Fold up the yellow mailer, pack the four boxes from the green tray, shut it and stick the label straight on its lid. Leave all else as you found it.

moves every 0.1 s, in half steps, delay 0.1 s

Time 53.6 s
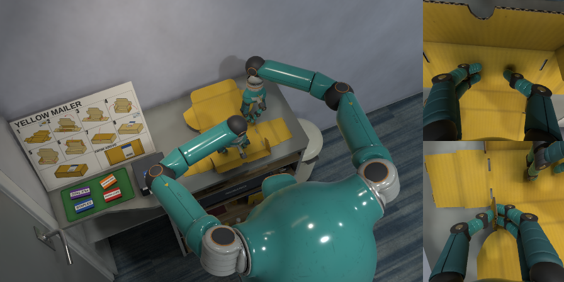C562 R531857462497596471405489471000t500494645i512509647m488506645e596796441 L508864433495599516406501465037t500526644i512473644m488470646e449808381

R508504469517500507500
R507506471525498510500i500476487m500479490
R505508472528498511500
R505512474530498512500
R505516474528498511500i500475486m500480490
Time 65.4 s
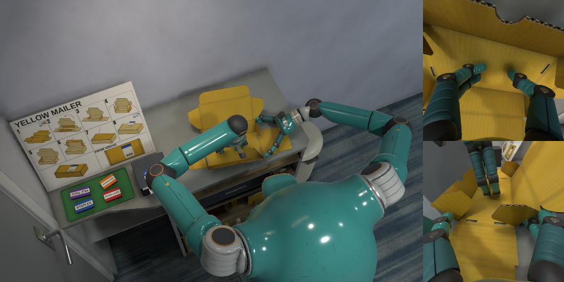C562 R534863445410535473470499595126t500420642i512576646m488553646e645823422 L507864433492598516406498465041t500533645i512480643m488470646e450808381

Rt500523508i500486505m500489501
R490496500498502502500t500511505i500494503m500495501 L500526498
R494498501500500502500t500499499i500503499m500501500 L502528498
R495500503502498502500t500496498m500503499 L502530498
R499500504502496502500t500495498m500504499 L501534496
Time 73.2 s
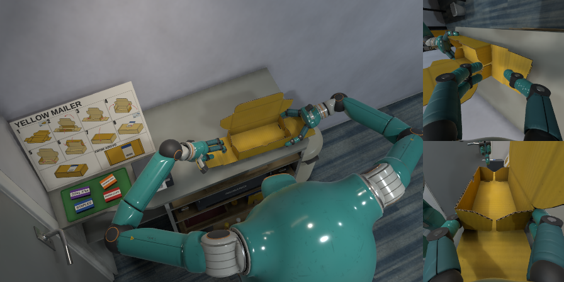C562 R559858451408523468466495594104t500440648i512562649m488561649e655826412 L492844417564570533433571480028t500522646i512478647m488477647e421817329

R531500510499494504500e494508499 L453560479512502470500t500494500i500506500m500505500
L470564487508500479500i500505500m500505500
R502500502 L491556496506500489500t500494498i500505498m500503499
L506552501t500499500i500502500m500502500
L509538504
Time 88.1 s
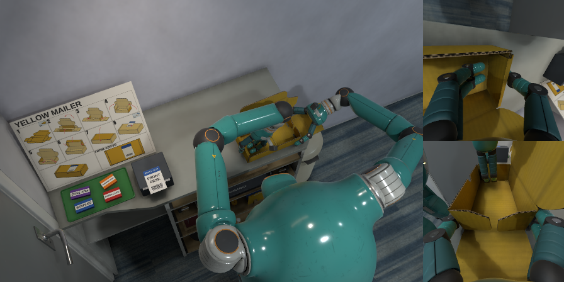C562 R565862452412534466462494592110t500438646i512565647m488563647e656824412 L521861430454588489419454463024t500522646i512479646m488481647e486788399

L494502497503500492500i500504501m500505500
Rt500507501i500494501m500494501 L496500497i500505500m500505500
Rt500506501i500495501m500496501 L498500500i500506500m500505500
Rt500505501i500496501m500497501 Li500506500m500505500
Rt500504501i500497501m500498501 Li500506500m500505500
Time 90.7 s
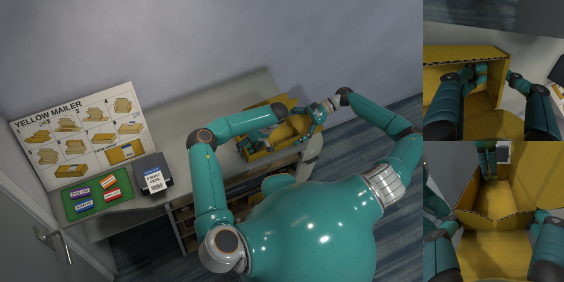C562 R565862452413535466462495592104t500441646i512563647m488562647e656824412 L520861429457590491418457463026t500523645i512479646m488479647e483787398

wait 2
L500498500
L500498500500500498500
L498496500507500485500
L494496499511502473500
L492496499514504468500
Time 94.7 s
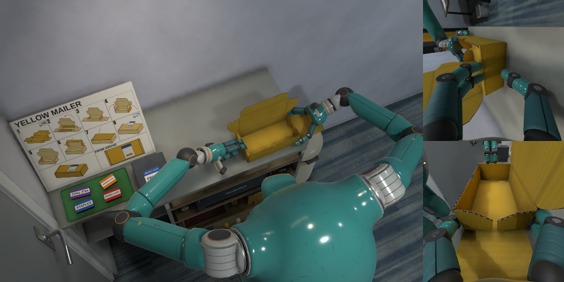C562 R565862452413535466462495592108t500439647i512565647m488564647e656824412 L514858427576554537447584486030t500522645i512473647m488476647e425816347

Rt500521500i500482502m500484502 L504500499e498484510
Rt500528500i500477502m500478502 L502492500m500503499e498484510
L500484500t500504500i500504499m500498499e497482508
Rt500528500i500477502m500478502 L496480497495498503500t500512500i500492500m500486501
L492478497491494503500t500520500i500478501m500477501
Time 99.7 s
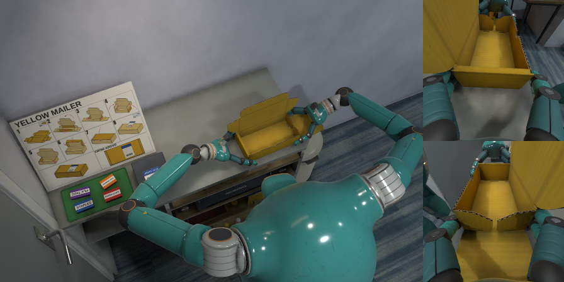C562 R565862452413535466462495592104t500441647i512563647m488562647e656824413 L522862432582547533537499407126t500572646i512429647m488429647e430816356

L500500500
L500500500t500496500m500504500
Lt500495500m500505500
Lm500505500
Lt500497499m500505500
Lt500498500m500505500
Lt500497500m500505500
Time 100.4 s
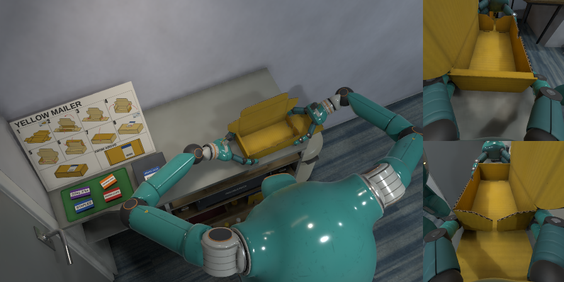C562 R565862452413535466462495592104t500441647i512563647m488562647e656824413 L522862432582547533537500407117t500566646i512429646m488436647e430816356

Lm500499500
Lt500497500
hold
Lt500498500
hold
Lt500498500
Lt500498501i500505502m500504501
Lt500487502i500513503m500513502
Lt500476502i500522505m500521503
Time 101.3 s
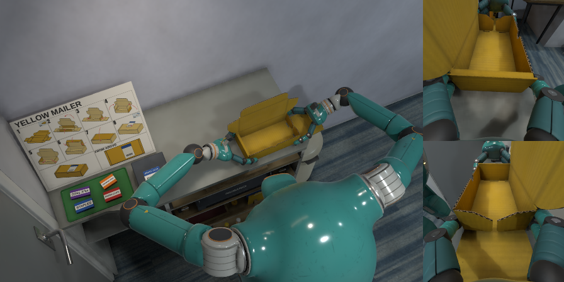C562 R565862452413535466462495592104t500441647i512563647m488562647e656824413 L522862432582547533537500407111t500561646i512430647m488436647e430816356

Lt500473501i500521504m500522502
Lt500472500i500517503m500523502
Li500515503
Lt500473500
hold
Rt500521501i500483502m500484502
Rt500507501i500494501m500495501
Rt500499500i500501500m500501500
Rt500498500i500502500m500502500
Rt500497500i500503500m500503500
Rt500497500i500504500m500504500
Rt500489500i500508500m500508500
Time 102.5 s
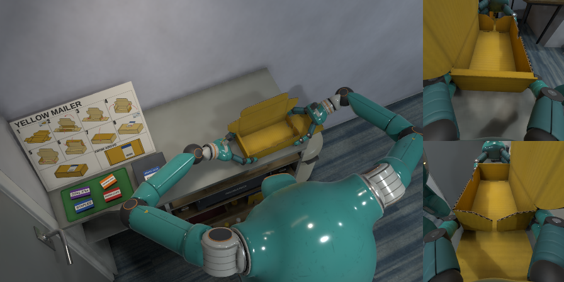C562 R565862452413535466462495592111t500437646i512566647m488565647e656824413 L522862432582547533537499407105t500560646i512437648m488438647e430816356

Ri500506500m500506500
Rt500492499
hold
Rm500501499
R502500500
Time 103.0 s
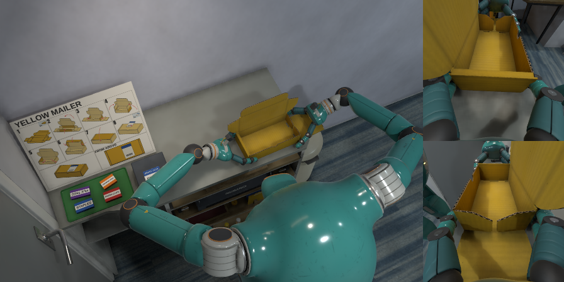C562 R565862452413535466462495592126t500426646i512573647m488572647e656824412 L522862432582547533537499407105t500560646i512437648m488438647e430816356

hold
hold
Li500514503m500523502
R502498500
R506498503
R523492510
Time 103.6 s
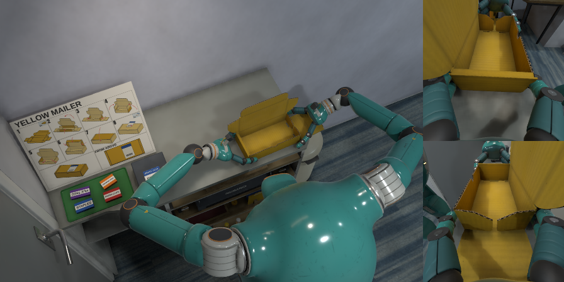C562 R566862452413535466462495592126t500426645i512573647m488573646e657824412 L522862432582547533537499407105t500560646i512437648m488438647e430816356

R540484515
R546482516
R546482518502498500500t500505500i500496500m500495500
R549474521510496500500t500512500i500488500m500487500
R555464522522492500500t500512500m500487500
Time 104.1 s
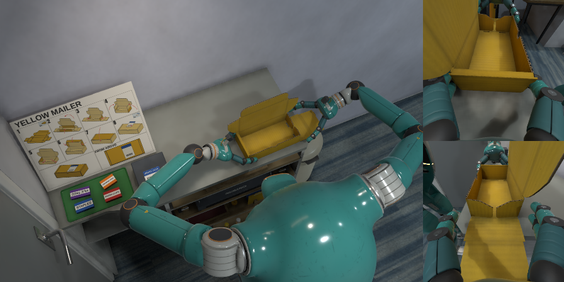C562 R578857457413536466461492592119t500431646i512568647m488567647e660819412 L522862432582547533537499407105t500560646i512437648m488438647e430816356

R555462520530490501500t500510500i500489500m500488500e520464500
R551468519532488504500t500507500i500489500m500488500e516468499
R540476515533484506500t500505500i500489500m500488500e510480500
R527484509533484508500t500505500i500489500m500488500e504490501
R517488507533484508500t500506500i500489500m500488500
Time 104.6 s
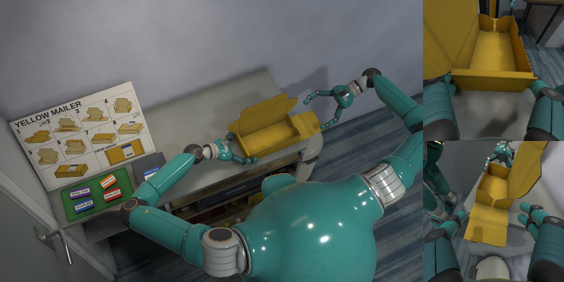C562 R590848461416543467450461577086t500445646i512549647m488546647e664813411 L522862432582547533537500407105t500560646i512437648m488438647e430816356

R515488505533484508500t500508500i500489500m500488500
R515492505531482508500t500509500i500489500m500488500 Li500513503
R515490505531482508500t500509500i500488500m500488500
R515490507531484508500t500509500i500488500m500488500
R515492505531484508500t500509500i500488500m500488500
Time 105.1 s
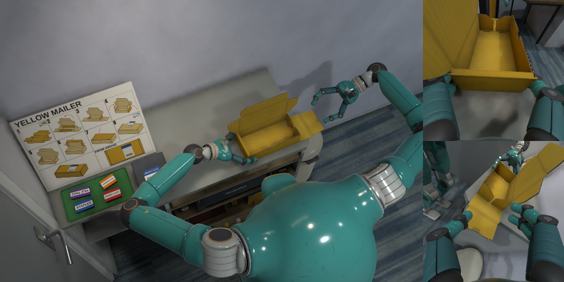C562 R594846463418546467444439556059t500456646i512533647m488530647e664812411 L522862432582547533537499407105t500560646i512436648m488438647e430816356

R515494505533484508500t500510500i500487500m500488500
R515496505533484508500t500512500i500487500m500488500
R515500505531484508500t500512500i500487500m500490500
R515502507531484510500t500513500i500494500m500495500
R515508507533482510500t500513500i500494500m500496500
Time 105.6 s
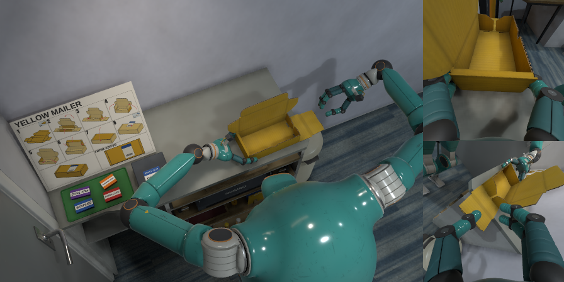C562 R598846464419550470443422526025t500473646i512516647m488515647e665813410 L522862432582547533537499407105t500560646i512436648m488438647e430816356

R517512505533482510500t500510500i500498500m500499500e502502498
R517514505531484510500t500506497i500493497m500494498 L500496500503502496500
R517518507531484510500t500504499i500499499m500499500 L500490500506502491500
R515520507533484510500t500506498i500496499m500496499 L500486500504500489500
R513524504531486510500t500512496i500492497m500492497 L500488500504500489500
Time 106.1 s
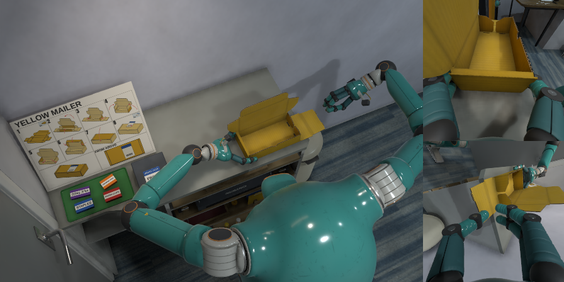C562 R603850466419551472449415492010t500485644i512511646m488512646e665815410 L522860432584542533537500407105t500560646i512436648m488438647e430819354

R508534501527486509500t500517493i500487495m500488495 L500488500504500489500
R502544500523488506500t500498502i500504501m500504501 L498490500504500489500
R494548499514494502500 L500494500503500492500
R489542496t500491504 L500498500
R492526497500500500500 Le498494502
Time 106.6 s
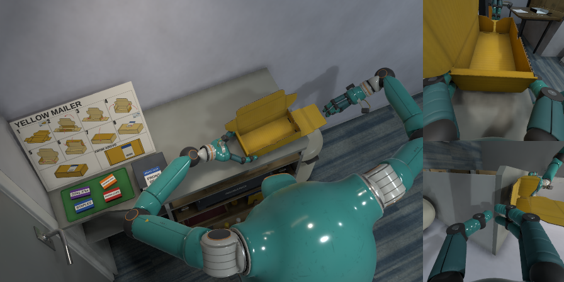C562 R602861466419552474454415474007t500487645i512512646m488512646e662821408 L522858433587535534537500407105t500560646i512436648m488438647e431824351

hold
hold
R498500500 Lt500473501i500512503m500524502
hold
hold
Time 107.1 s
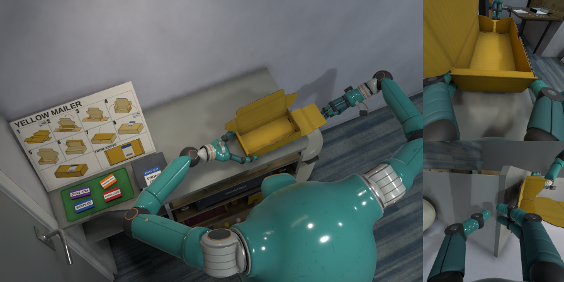C562 R602862466419552474454415474010t500486645i512513646m488513646e662822408 L522858433587535534537500407105t500560646i512436648m488438647e431823351

R494500497
R491498496
R489498496
R487498496
R487500494 L502504500499500504500
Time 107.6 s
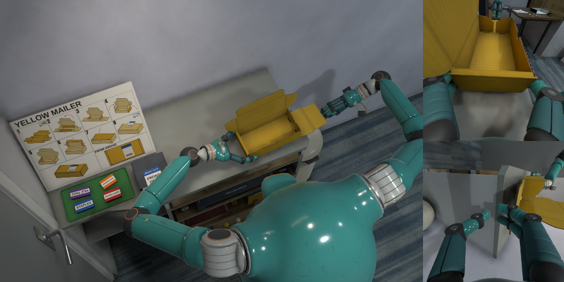C562 R600861465419552474454415474010t500486645i512513646m488513646e662822408 L522858433587535534537500407105t500560646i512436648m488438647e431823351

R489498494t500496500i500504500m500504500 L502510500496500509500
R487496496i500506500 L502510500496500511500
R485492495t500496500i500507501m500506501 L502510500496498511500
R479484492t500495500i500510501m500509501 L502512500496498511500
R475476490i500509501m500509501 L500510502496500509500
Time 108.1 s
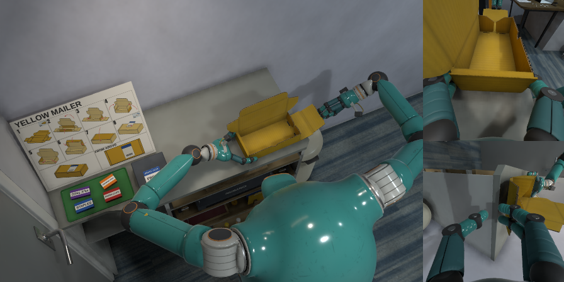C562 R596859463419552474454415474020t500481645i512518646m488517646e662822407 L522861432583545533537500407105t500560646i512436648m488438647e430817355

R473474489500500498500t500497500i500508500m500508500e511486498 L500506502497500506500
R473476489503500496500t500497500i500507500m500507500e511484498
R470478487m500506500e506488499 L500502500500498502500
R470482487
R481492493i500501500m500502500
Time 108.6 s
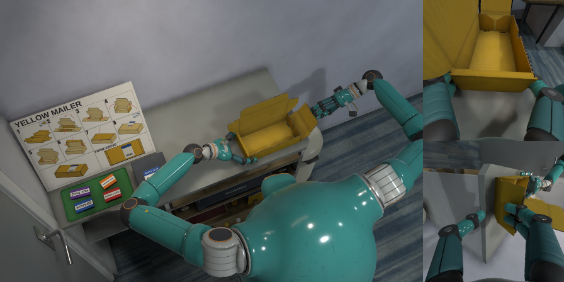C562 R588853460420554474453416473033t500477645i512527646m488526646e664819407 L522862432582547532537500407105t500560646i512436648m488438647e430815356

Ri500499500
Ri500497500m500499500
hold
Ri500497500m500498500 Lt500472501i500511502
R498500498i500499500m500501500
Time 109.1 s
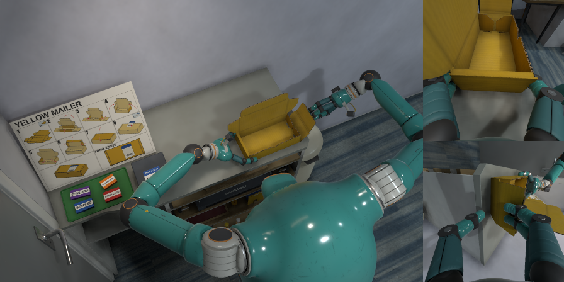C562 R587853460419553474453416473032t500476645i512525646m488525646e664819407 L522862432582547532537500407105t500560646i512436648m488438647e430815356

R488498490497500506500t500499500i500499500m500498500
R477498482494500511500t500496500i500502500m500501500
R471498481496498513500
R468498484496498511500
R466498486496500509500m500502501
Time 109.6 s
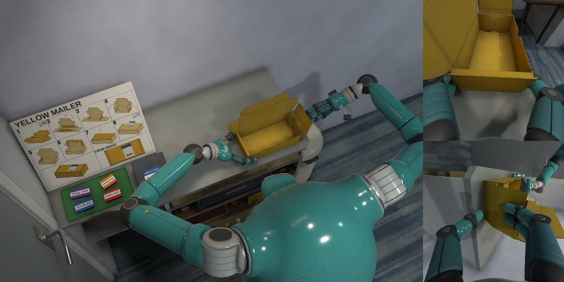C562 R581852456415545471461411477036t500473645i512526646m488525646e663824406 L522862432582547532537500407105t500560646i512436647m488438647e430815356

R466498486
R468498486500500498500
R470498488503500494500
R473500489506500489500t500504499i500498500m500497499
R475502490507502483500t500508498i500495499m500494498
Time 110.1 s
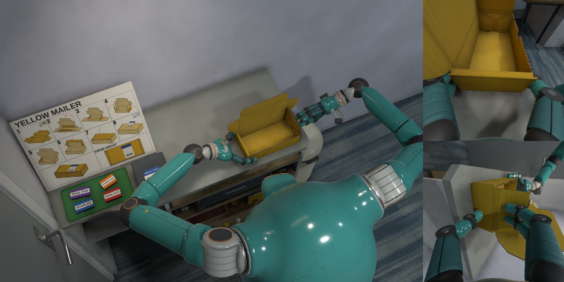C562 R573852453416548473458413475035t500473645i512526646m488526647e662825406 L522862432582547532537500407105t500559646i512436647m488438647e430815356

R477504492508502475500t500510498i500493499m500492498
R483508493511504472500t500510497i500492498m500492498e507462519
R491514496511504473500t500515495i500486497m500488497
R496520499507502481500t500513495i500486496m500489497
R500516500504500489500t500491504i500501502m500505503
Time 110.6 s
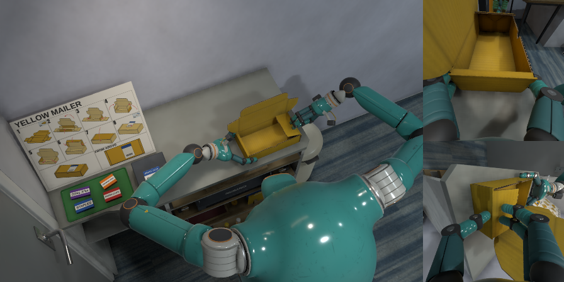C562 R570855452428566479441425470010t500490640i512518645m488515644e663818410 L522862432582547532537500407105t500559646i512436647m488438647e430815356

Rt500485506m500508503
Rt500482506i500505502m500509503
Rt500494502i500503502m500507502
Rt500501500i500501501m500501500
Rm500498499
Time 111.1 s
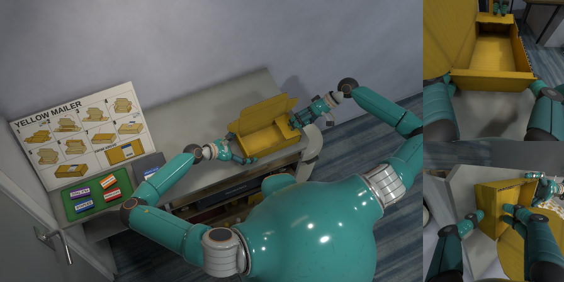C562 R570855451429568479439427469032t500475646i512524647m488524648e663817410 L522862432582547532537500407105t500559646i512436647m488438647e430815356

hold
R500502500500500502500t500503500i500498500m500496500 Lt500467500i500514503m500529502
R502504502496500511500t500505498i500494498m500496499 Lt500464499i500517503m500531501
R503508505492498523500t500506498i500493498m500496499 Lt500463498i500518503m500532501
R503510505489496528500t500506498i500493498m500496499
R503510505489496527500m500496499 Lm500533501
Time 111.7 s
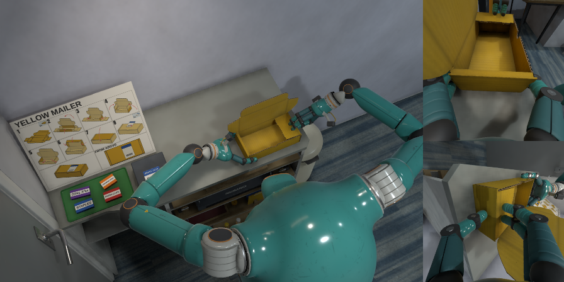C562 R570856452422558476448419472023t500482644i512523647m488520646e661823408 L522862432582547532537499407104t500559646i512437647m488438647e430815356

R502512502493498519500 Lt500464498
R500516502496500511500t500502500i500493498m500495499 Lt500473500i500513503m500525502
R498520502m500496499 Lt500491501i500504501m500508501
R496520499500500498500i500492498 Lt500501500i500499500m500499500
R494508499504500491500t500496501i500494498m500497498 Lt500502500i500499500m500498500
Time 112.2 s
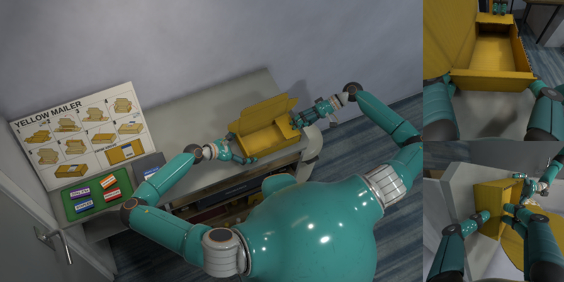C562 R571858452416547472459412475020t500487643i512525647m488523647e660827406 L522862432582547533537500407106t500560646i512435647m488437647e430815356

R492494497505502483500t500491503i500496499m500498499
R491488496508502475500t500486503i500501499m500503500
R489488496512502470500t500488502 Li500501501
R489490496514504466500t500491501i500503500m500505500 Lt500498500m500502500
R491492496515504464500t500497500i500502500m500502500 Lt500498501
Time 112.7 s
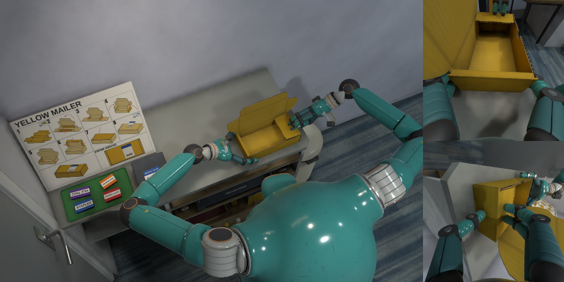C562 R569856452428565478441425470035t500474645i512526646m488525647e662818411 L522862432582547533537500407111t500563646i512433647m488435647e430815356

R491494496515504464500e494452533 Lt500498501i500502501
R489496496515504464500t500501500 Lt500497501i500503501
R489496496515502464500 Lm500502501
R489494496515502464500m500499500
R491498496515504464500t500504499i500497500m500496499 Li500504502
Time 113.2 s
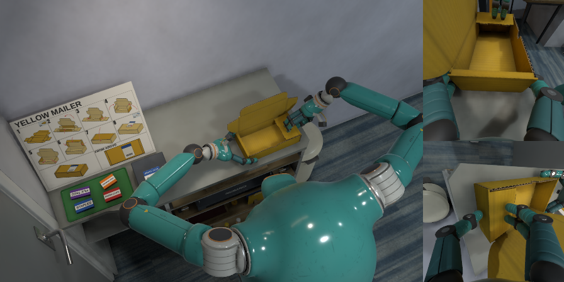C562 R566855451456589492418456463038t500472646i512528646m488526647e657808420 L522862432582547533537500407110t500562646i512433647m488436647e430815356

R492500497515504464500t500505499i500496500m500495499 Lt500496501
R492504497515504464500
R492506497515502464500t500505499i500496500m500497500 Lt500500499i500501500m500499500
R492508499515502464500t500505499i500496499 Lt500497500i500502500m500502500
R494508499515504464500t500505499m500498500 Lt500494501i500505501m500505501
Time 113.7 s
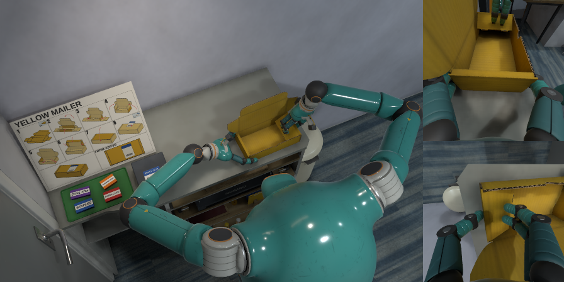C562 R565856450484599504408487463031t500475645i512525646m488521646e644806430 L522862432582547533537500407111t500563646i512433647m488436647e430815356

R494510497515504464500t500505499i500497500m500498500 Lt500492502i500506502m500506501
R494512497513502464500t500505499i500497500m500497500 Lt500494501i500505501m500505501
R496512497513502464500t500506499i500497500e434486529 Lt500495501i500503501m500504501
R496514497515504464500t500507498i500497499m500497499e434468531 Lt500496501
R500516500512504466500t500508498i500497499m500497499e437468525 Lt500497500i500501500m500503500
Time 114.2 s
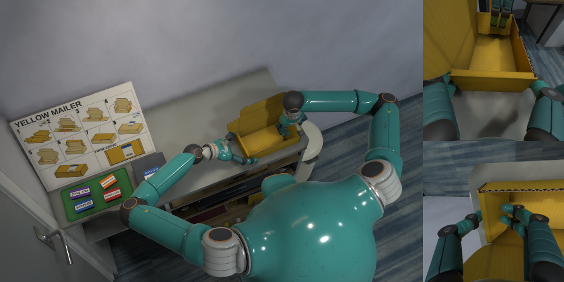C562 R565858450518597517408522467026t500477645i512521646m488519646e627803438 L522862432582547533537500407109t500562646i512434647m488437647e430815356

R504516501509502471500t500509497i500497499m500496499e446476519 Lt500498500m500502500
R506510501505502481500t500509498i500496500e466480510
R508510501502502488500i500496499m500495499e485484505 Lt500499500i500501500m500501500
R511510504501500494500t500510497i500495499e495486503 Li500500501
R512510502t500511496i500494499m500494499e500490502 Lt500500501i500499500m500501500
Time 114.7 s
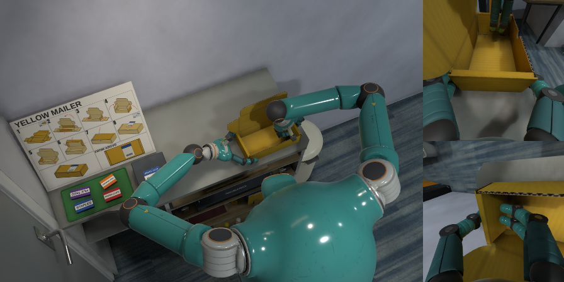C562 R566859451535591523414541471023t500479645i512519645m488518645e618796441 L522862432582547533537500407110t500562646i512434647m488436647e430815356

Rt500512496m500493499 Lm500500501
Lt500501500m500499500
Rt500514495i500492498m500492498 Lt500498500i500501500m500501500
R508510501499500496500 Lt500495500i500503501m500504500
Rt500515494i500491498m500491498 Lt500494501i500504501m500505501
hold
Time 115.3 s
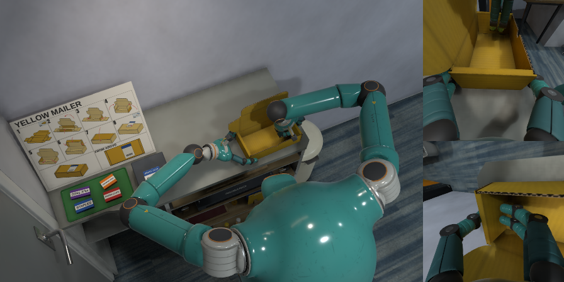C562 R566859451535591524414541470022t500479645i512519645m488518645e619795441 L522862432582547533537500407109t500562646i512434647m488437647e430815356

Rt500516494i500490498m500490498 Lt500498500i500501500m500503500
Rt500511496i500494499m500494499e498496502 Lm500502500
R506508501t500503499i500500501m500501501 Lt500499500i500499500m500501500
Rt500497500i500504501m500506501 Li500498500
Rt500496500i500505501m500507501 Lt500500501
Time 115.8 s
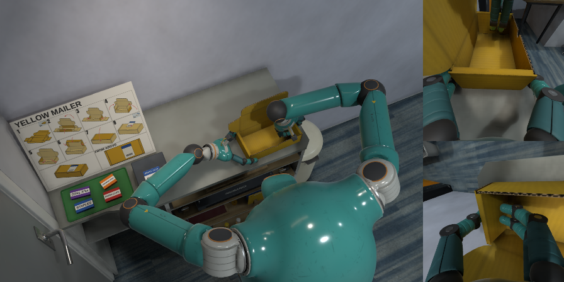C562 R566859451535590524414541471025t500478645i512520645m488519645e618794441 L522862432582547533537500407110t500562646i512433647m488436647e430815356

Rt500496500i500505502m500507502 Lm500500501
Rt500498500i500504501m500503501 Lt500501500
Ri500502501e498488502 Lt500499500i500501500m500501500
R500502498m500499500 Lt500496500i500504500m500504500
R494500497503502494500e481486505 Lt500492501i500506501m500506501
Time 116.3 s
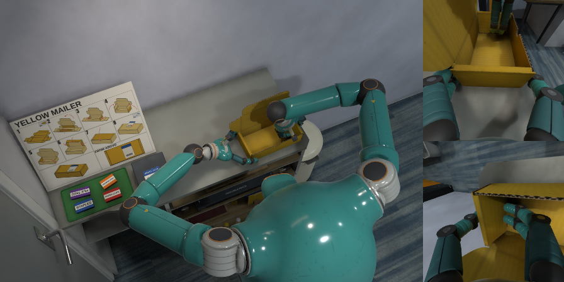C562 R567860451537590524414542471034t500474645i512526647m488525647e618793441 L522862432582547533537500407110t500562646i512434647m488437647e430815356

R492502497504502491500m500496500e469488505 Lt500493501
R496502499500500498500m500495500e487490502 Lt500496501i500502501m500504501
R500502500497498506500t500513496i500490497m500492497 Lt500498500i500500501m500503500
R506502501497500508500t500525490i500481494m500483494 Lt500499500i500499500m500502500
Rt500533484i500475490m500477490
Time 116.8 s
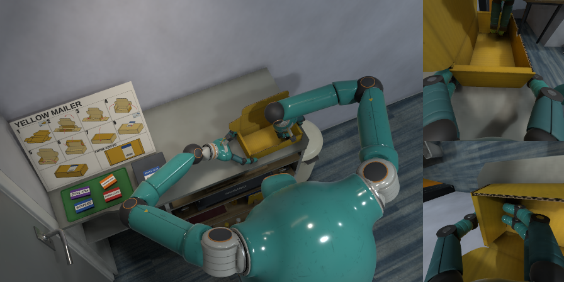C562 R567860451536590523414542471024t500478644i512520645m488519645e617791442 L522862432582548533537500407109t500562646i512434647m488436646e430815356

R502502500t500529486i500479492m500480492 Lt500499500i500499500m500501501
R502502500t500528486i500480492m500480492 Lt500501500i500499500
Rt500520490i500486495m500484494
Lm500501500
R500502500500500498500t500521490i500485495 Lt500498500i500503500
Rt500522489i500485494m500483493 Lt500496501i500504501m500502500
Lm500503501
Rt500523488i500484493m500482493 Li500502501
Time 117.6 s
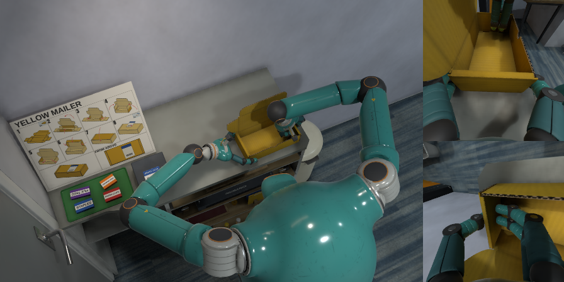C562 R567860451536590523414542471006t500487642i512511643m488511644e618791442 L522862432582547533537500407110t500562646i512434647m488436647e430815356

Lt500498500i500501500m500502500
Li500502500m500502500
Lt500496501i500504501m500504501
Rt500521489i500485494m500484493 Lt500487502i500511503m500511502
Rt500520490i500486495m500485494 Lt500476501i500519503m500520502
Ri500487495m500486494 Lt500471500i500522503m500523502
Rt500519491 Lm500523502
Ri500488495 Lt500472500m500523502
Rt500514493i500491496m500490496
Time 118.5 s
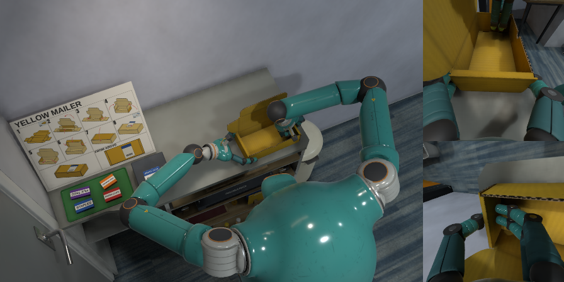C562 R567859451536590523414542471007t500487643i512511644m488511644e618791442 L522862432582547533537500407104t500559646i512438647m488438647e430815356

R502502500t500505498i500497499m500496499
Rt500499500i500501500m500501500
Rt500498500i500502500m500502500
Rt500497500i500503500m500503500
hold
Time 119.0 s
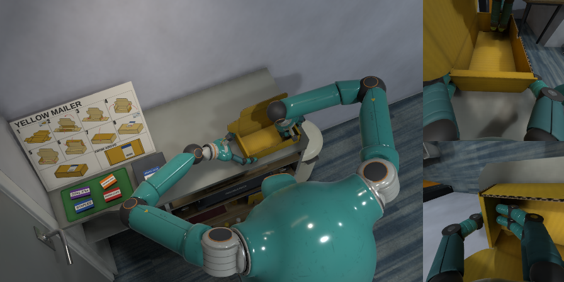C562 R567860451536590523414542471012t500484643i512513644m488513644e618791442 L522862432582547533537500407104t500559646i512438647m488438647e430815356

hold
Rt500501500
hold
Rt500498501i500503501m500503501
Rt500496501i500504501m500505501
R498498500t500496501i500504501
R498498500500500502500t500497501i500504501m500504501
R502498500494498513500t500498501i500503501
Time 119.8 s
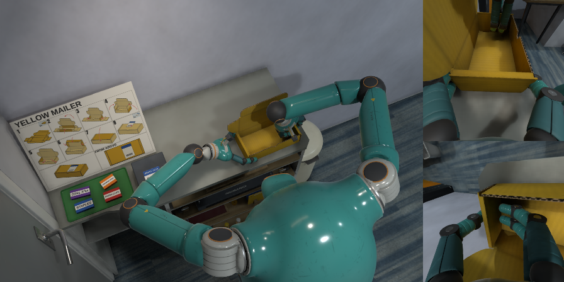C562 R567859451536590523414542471022t500480644i512518645m488519646e618791442 L522862432582547533537500407104t500559646i512438647m488438647e430815356

R504498501487496526500t500498501i500502501
R506496501486496534500
R504498501486498534500i500501501
R504498501486498534500
R504498501486496534500
